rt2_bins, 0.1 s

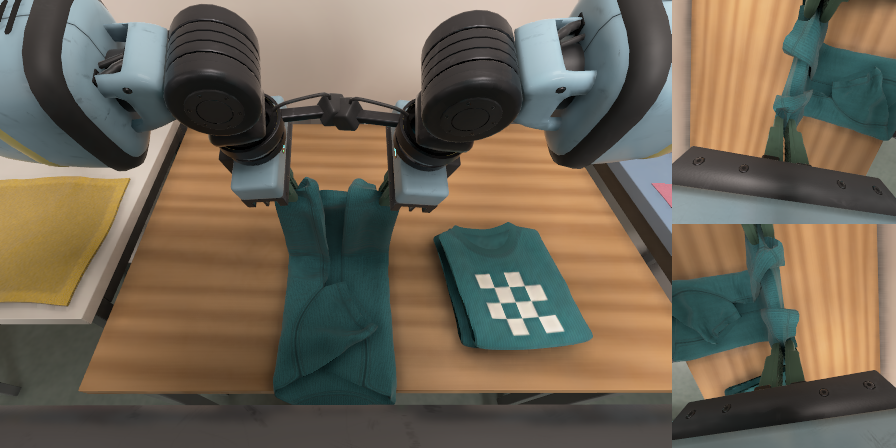R 477 -72 176, 28 14 -95, 96 -1 28, 6. L 484 64 177, 27 -14 -95, -96 0 -28, 5. Base. Head 0 54. Camera 182 0 512, 59 0 -81, 0 -100 0

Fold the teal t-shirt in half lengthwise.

0 124 128 131 128 127 128 244 124 128 131 128 127 128 253 128 128 128 128 128
